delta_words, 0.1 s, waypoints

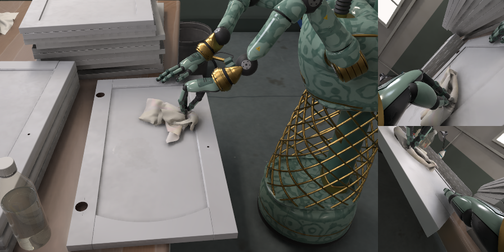R -23 661 1042, -28 95 -15, -84 -32 -43, 24, tips 47 87 62, 22 120 82, 4 128 86. L -10 602 836, -36 93 -5, 92 36 13, 0, tips 11 -33 105, 18 -39 104, 3 -40 106. Camera 642, 0 62 78, 100 0 0

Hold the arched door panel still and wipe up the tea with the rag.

R right 2 down 6 away 2 tipaway 1 tipright 2 close 14i500499501m500488511 L up 2t503492496i500496499m500490500
